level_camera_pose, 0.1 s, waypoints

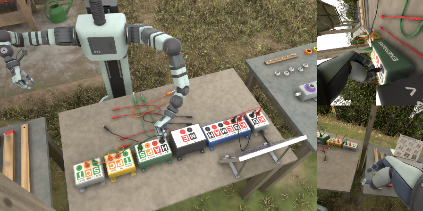R -672 983 841, 53 85 -2, -4 0 -100, 14, tips 12 21 104, 13 58 105, 6 36 62, -8 34 55. L 15 1135 611, 11 70 -70, 94 16 31, 2, tips 8 -29 103, 15 -49 106, 6 -38 53, -9 -36 47. Base. Camera 1238, 0 81 58, 100 0 0
R332746460553585498496500400014t500500500i500500500m500500500r500500500 L504784403511570430594516531002t500500500i500500500m500500500r500500500 B500500500

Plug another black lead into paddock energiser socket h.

R332746460553585498496500400015 L503782402520571433595503531007t500505501i500496500m500500501
